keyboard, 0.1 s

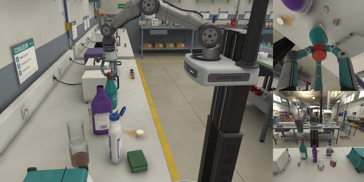R -137 348 1047, 0 100 0, -40 0 92, 28, tips 0 -19 121, 19 11 122, -17 10 122. Camera 1504, 0 39 92, 100 -1 0

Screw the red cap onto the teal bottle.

> e2 x15
